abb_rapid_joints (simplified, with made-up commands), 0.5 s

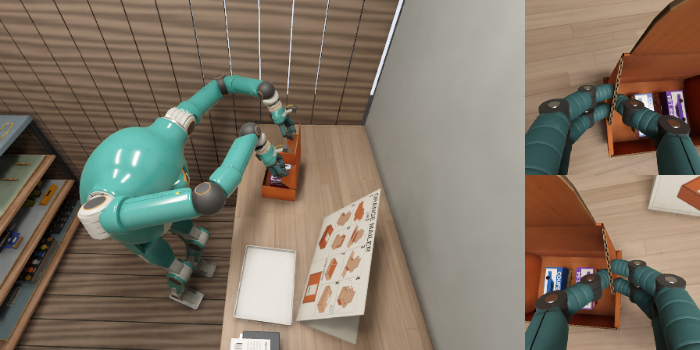R joints 127 12 -77 78 -107 80 -6, 495 219 181, 49 18 -85, 23 -97 -7, 0, tips 0 -8 145, 12 5 145, -12 7 146. L joints 11 88 30 118 -97 80 -57, 469 432 178, 51 -4 -86, 2 -100 7, 0, tips 0 7 144, 12 -5 145, -12 -8 146. Torso joints 421. Base. Camera 668 -524 1030, -22 62 -75, 95 32 -1
T_ROB_R: MoveAbsJ [127.2,12.2,-77.1,78.3,-107.3,79.9,-5.8], v10, fine, tool0;
T_ROB_R: g_MoveTo 0.0;
T_ROB_R: Set_thumb [0.0,-7.9,144.8];
T_ROB_R: Set_index [11.5,5.1,145.0];
T_ROB_R: Set_middle [-11.5,6.5,146.1];
T_ROB_L: MoveAbsJ [11.0,87.9,29.9,117.9,-97.0,80.0,-57.4], v10, fine, tool0;
T_ROB_L: g_MoveTo 0.0;
T_ROB_L: Set_thumb [0.0,7.1,144.1];
T_ROB_L: Set_index [11.5,-5.4,145.2];
T_ROB_L: Set_middle [-11.5,-7.8,145.8];
Set_torso [421.2];
Set_base [0.0,0.0,0.0];

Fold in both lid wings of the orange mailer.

T_ROB_R: MoveAbsJ [126.9,12.0,-81.0,90.2,-119.8,80.1,18.8], v100, fine, tool0;
T_ROB_R: Set_thumb [0.0,19.4,127.1];
T_ROB_R: Set_index [11.5,-13.3,134.9];
T_ROB_R: Set_middle [-11.5,-18.0,132.5];
T_ROB_L: MoveAbsJ [3.0,74.1,38.6,129.3,-107.8,77.0,-47.2], v150, fine, tool0;
T_ROB_L: g_MoveTo 0.1;
T_ROB_L: Set_thumb [0.0,-19.0,127.3];
T_ROB_L: Set_index [11.5,13.8,135.3];
T_ROB_L: Set_middle [-11.5,15.3,133.3];
Set_torso [419.4];
Set_base [0.2,0.1,0.0];
